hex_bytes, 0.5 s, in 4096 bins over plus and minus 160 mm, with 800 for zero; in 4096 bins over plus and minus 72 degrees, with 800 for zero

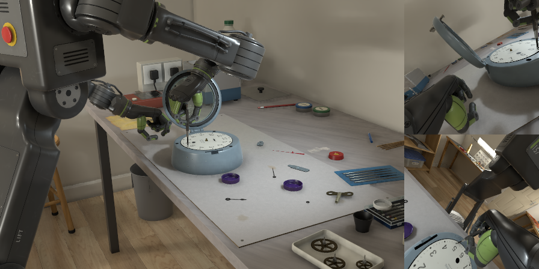R -63 429 1311, -10 99 -7, -77 -12 -63, 0, tips 17 35 107, 19 53 108, 7 45 63, -10 43 56, -22 41 51. L -152 529 1493, 36 93 -8, -88 31 -37, 3, tips 17 -34 107, 18 -60 107, 6 -43 74, -10 -40 66, -21 -39 59. Base. Camera 554, -1 33 94, 100 4 0

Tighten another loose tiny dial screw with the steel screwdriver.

7FD7E27FF817764D1FFFF8008008008008008008008008008008008008008008008007FF801800800800F84800800800800800800800800800800800800800800800800800800
